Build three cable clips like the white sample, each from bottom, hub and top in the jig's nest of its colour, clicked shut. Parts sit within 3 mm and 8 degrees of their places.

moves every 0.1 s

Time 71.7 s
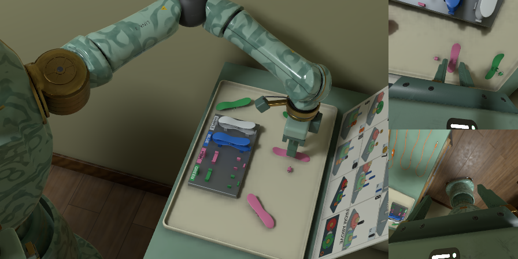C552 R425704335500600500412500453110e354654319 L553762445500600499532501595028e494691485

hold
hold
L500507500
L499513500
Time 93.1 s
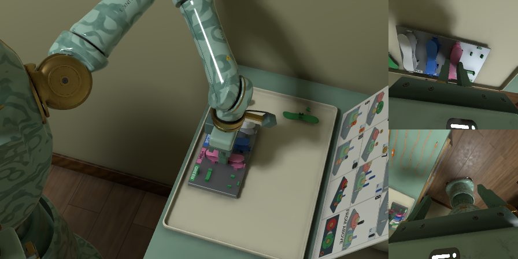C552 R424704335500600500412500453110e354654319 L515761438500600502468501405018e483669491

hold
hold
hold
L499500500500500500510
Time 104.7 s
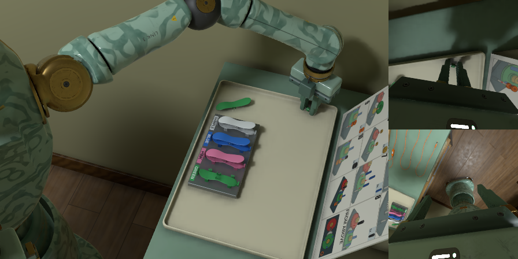C552 R424704335500600500412500453110e354654319 L567768479500600500576500435017e499687478

L499483500
L496472498500501500500
L491468492500504500500e487481511
L478474480500510500500e481475516
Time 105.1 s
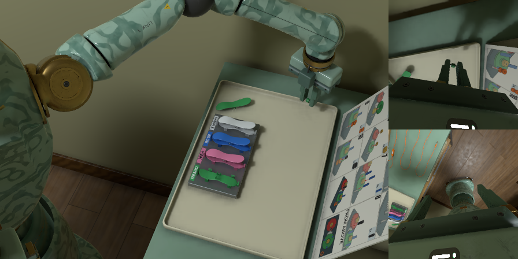C552 R425704335500600500412500453110e354654319 L564756476501600500573499432017e496681481

L466485468500516500500e477473517
L458493462500520500500
L457498460499522500500
L457500459499523501500
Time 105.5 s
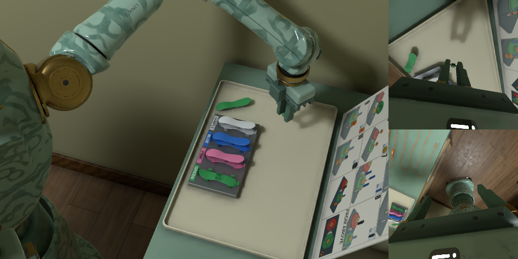C552 R424704335500600500412500453110e354654319 L547754460501600500550499413017e487670488

L457500459499524501500
L457500460500525501500e491494505
L457500460500525500500e494498504
L457500460499525500500e497499502
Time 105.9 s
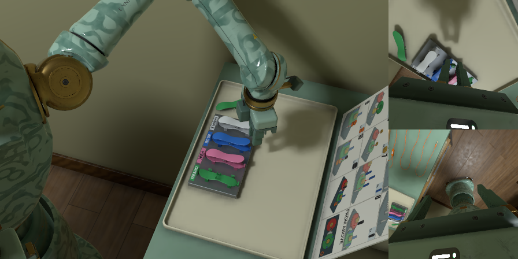C552 R424704335500600500412500453110e354654319 L529754444502600500516500401017e483667490

L457500460499525501500e501500499
L460503463500524501500e506503496
L465506467500522501500e510507494
L475508476499520501500
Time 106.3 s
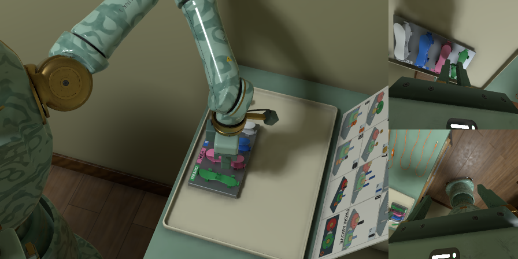C552 R424704335500600500412500453110e354654319 L514755429501600500482500402017e484668488

L484509485499518501500
L492506494500511500500
L497503498500504500500
hold
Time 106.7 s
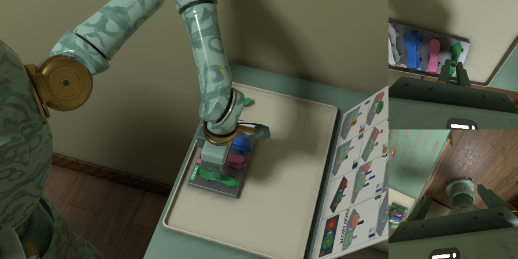C552 R424704335500600500412500453110e354654319 L511758427501600500469500405017e487670487

hold
L500502499
L500505498
L499507498501500500500
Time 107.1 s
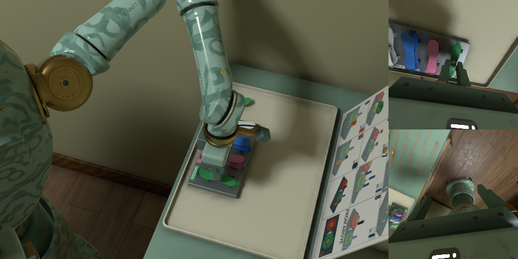C552 R424704335500600500412500453110e354654319 L511759426501600500469500405017e488671487

L499507499
L500506500
L500505500
hold
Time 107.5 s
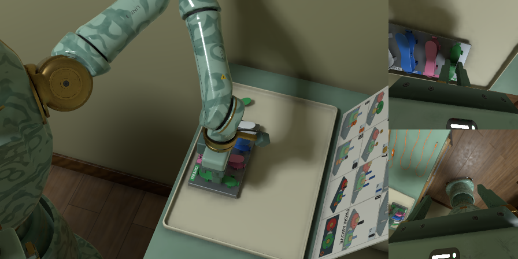C552 R424704335500600500412500453110e354654319 L511762426501600501469501405017e489672486

hold
hold
L499499500500500500507
hold
hold
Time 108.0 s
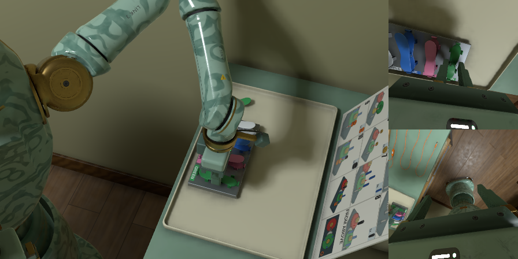C552 R424704335500600500412500453110e354654319 L511762426501600501469501405024e489672486

L500500501
hold
hold
hold
L500493500
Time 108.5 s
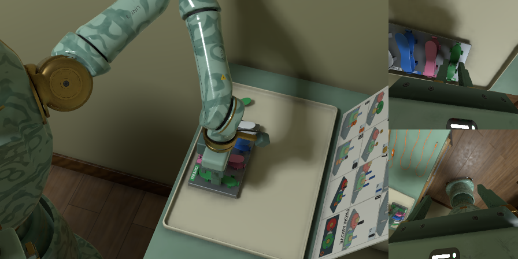C552 R424704335500600500412500453110e354654319 L511762426501600501469501405024e489672486

L500487501500500500503
L502483508499497500500
L506482517499493500500e483489512
L511487531500491500500e478489515
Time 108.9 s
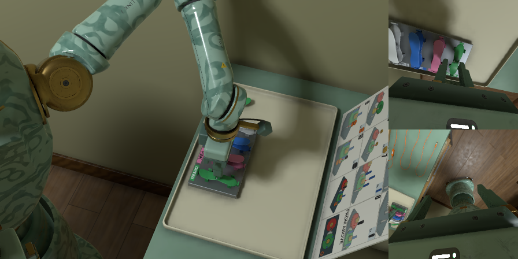C552 R424704335500600500412500453110e354654319 L512756429501600500474500403027e485668489

L515493544500490500500e474490516
L518498551500489500500e474492516
L520499553500489500500e477496514
L520500555500489500500e481499512
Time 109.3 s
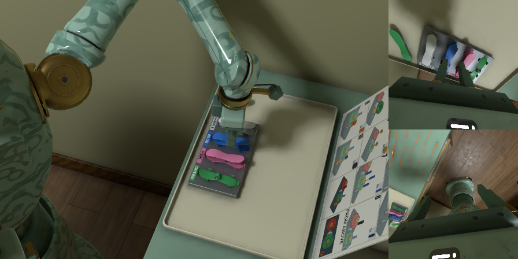C552 R424704335500600500412500453110e354654319 L520754449501600500489500401027e474665495

L520500555500489500500e484502510
L520500555500489500500e488504509
L520502554500489500500e493507507
L518507550501489500500e498510506
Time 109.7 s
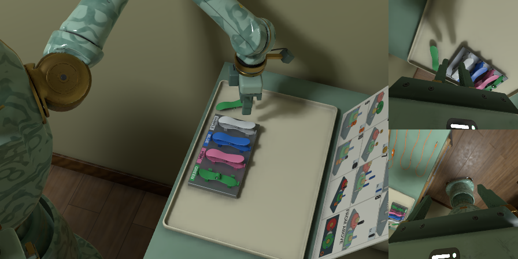C552 R424704335500600500412500453110e354654319 L529754473500600499505499400027e469667500

L515513542501490500500
L510517527501491500500
L506517513500492499500
L502511505500495499500
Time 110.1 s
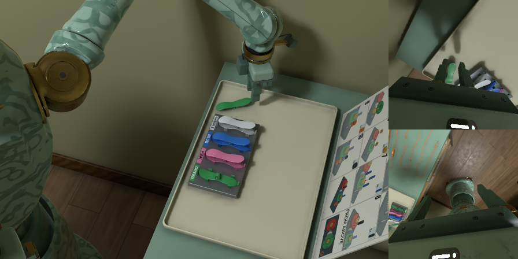C552 R425704335500600500412500453110e354654319 L533761485500600499519499402027e471672501

hold
L499500500501500500500
L500499499
hold
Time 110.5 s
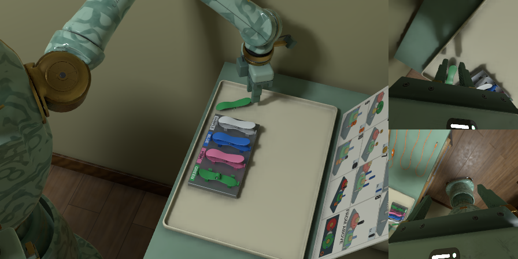C552 R424704335500600500412500453110e354654319 L533762486500600500520500402027e471672501

L500499500
L499493500
L497486499
L489481497
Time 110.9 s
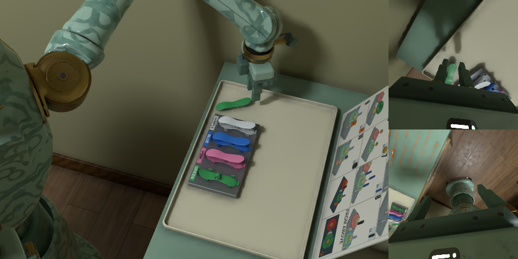C552 R425704335500600500412500453110e354654319 L533759485501600500520500402027e470670500

L480483494
L474495491
L474510491e486497505
L482517494
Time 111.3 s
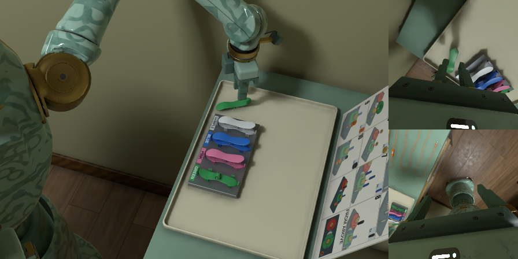C552 R424704335500600500412500453110e354654319 L524757482501600500520500402027e463666502

L492517497499499500500
L498510499
hold
hold
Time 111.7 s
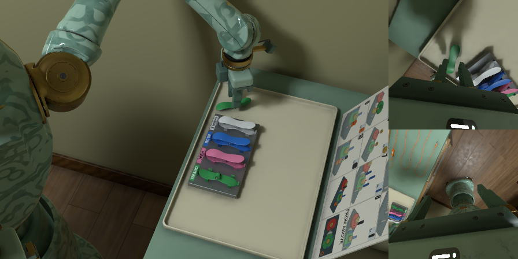C552 R425704335500600500412500453110e354654319 L522762482501600499521499402027e464667503

L499506501
L499512502
L499512501
L499508501
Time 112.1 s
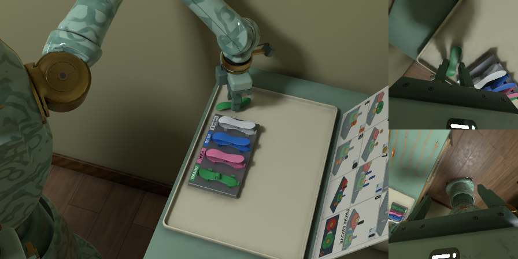C552 R425704335500600500412500453110e354654319 L522766482501600499521499402027e465669503

hold
hold
L500500500
L500500500500500500483
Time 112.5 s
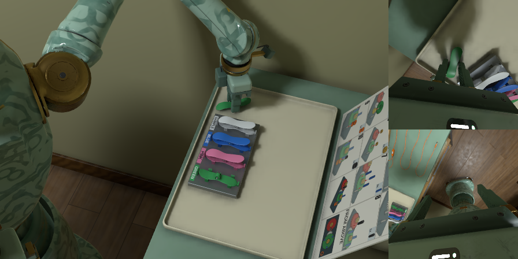C552 R424704335500600500412500453110e354654319 L521767482501600499521499402027e465669503

hold
hold
hold
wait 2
L500491500
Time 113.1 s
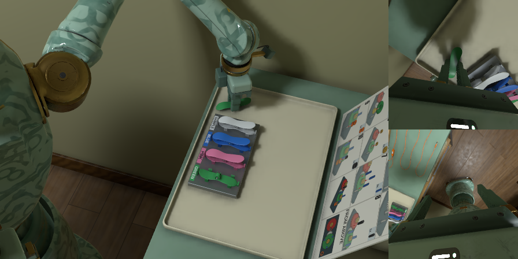C552 R425704335500600500412500453110e354654319 L521766482501600499521499402018e465669503

L499482499
L498474493500502500500e492489498
L497471483500504500500e493487497
L494478466500508501500e501488494
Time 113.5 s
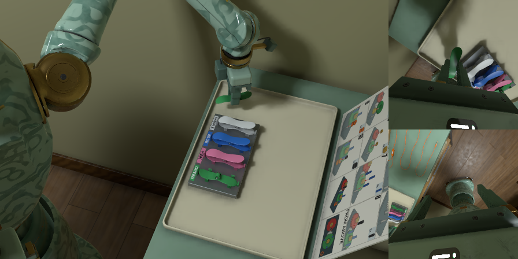C552 R424704335500600500412500453110e354654319 L521755477501600500517499401018e462665502

L491488451500511501500e510491491
L490496444500513500500e518495489
L490499442499514500500e522499488
L490499443499515500500e526503487
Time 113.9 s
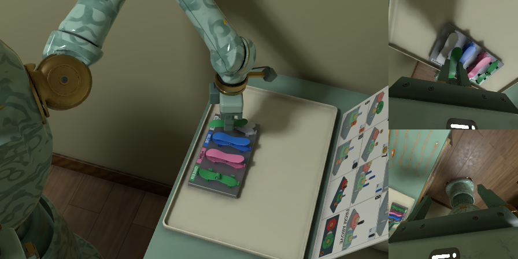C552 R424704335500600500412500453110e354654319 L516754453500600500498500400018e469662497

L490500443499516500500e529506485
L490501447499515500500e530509485
L491503453499514499500e529513485
L494506465499513499500
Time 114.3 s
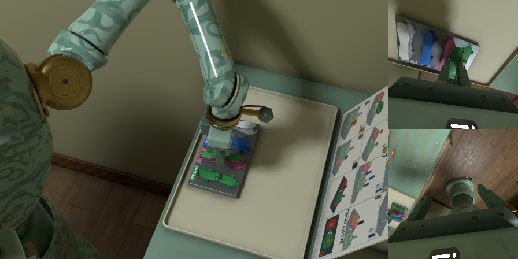C552 R424704335500600500412500453110e354654319 L512755432501600499476499403018e481665490

L496508477499511500500
L498505489500507500500
L499501497500503500500
hold
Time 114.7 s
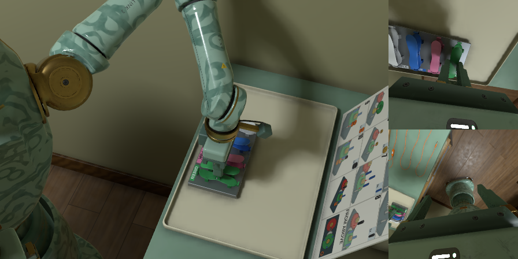C552 R424704335500600500412500453110e354654319 L511757427501600499468499405018e486669488

hold
L499502499493500502500
L498505498486500504500
L498505499486499504500
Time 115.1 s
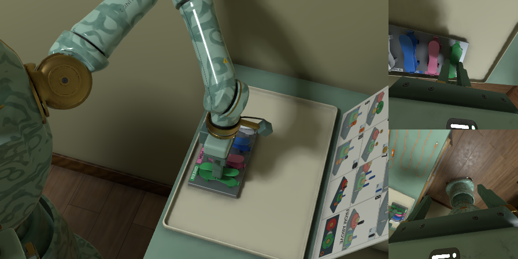C552 R424704335500600500412500453110e354654319 L511758427497599487468486406018e484669490

L499503499489499503500
L499502497494500502500
L499501497499500500500
L499501498506500498500
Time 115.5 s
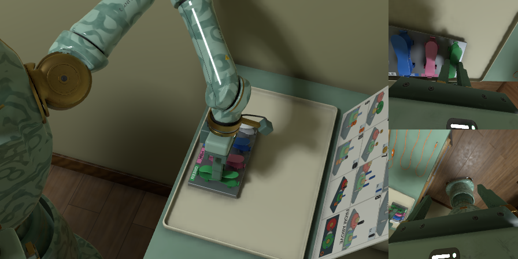C552 R425704335500600500412500453110e354654319 L511759426495598481469480407018e482671493

L499501500512500496500
L499502500514500496500
L500502500512500496500
L500501501507500498500
